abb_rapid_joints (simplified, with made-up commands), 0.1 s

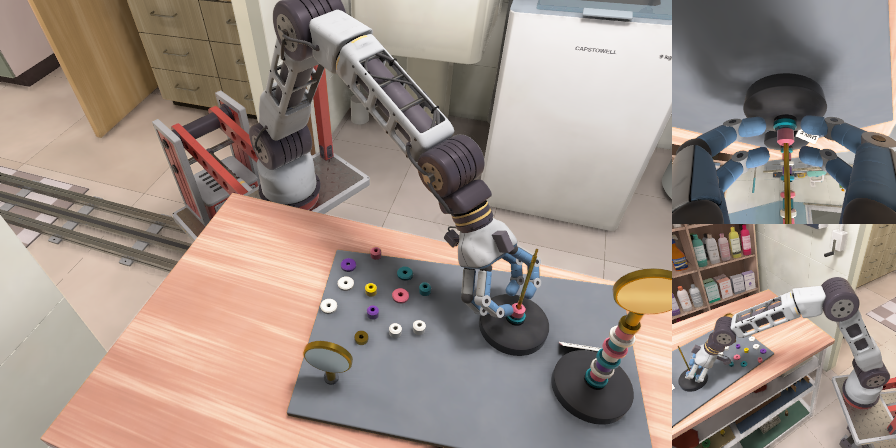R joints 4 24 88 1 29 -92, 1047 -44 914, 63 -3 -78, 5 100 0, 33, tips 18 -25 130, 18 25 131, -18 24 131, -18 -24 131. Torso joints 166. Base. Camera 1261 -529 1607, -57 41 -71, 64 76 -7
MoveAbsJ [3.7,24.2,88.3,1.3,28.6,-91.7], v10, fine, tool0;
g_MoveTo 33.4;
Set_thumb [18.3,-24.9,130.5];
Set_index [18.4,24.6,130.6];
Set_middle [-18.4,23.5,130.6];
Set_ring [-18.4,-23.9,130.5];
Set_torso [166.4];
Set_base [0.0,0.0,0.0];

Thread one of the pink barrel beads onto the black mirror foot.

MoveAbsJ [3.1,24.2,88.3,-2.1,28.6,-86.6], v150, fine, tool0;
g_MoveTo 31.1;
Set_thumb [18.2,-23.8,130.5];
Set_index [18.4,24.0,130.6];
Set_middle [-18.4,23.6,130.5];
Set_ring [-18.4,-23.2,130.5];
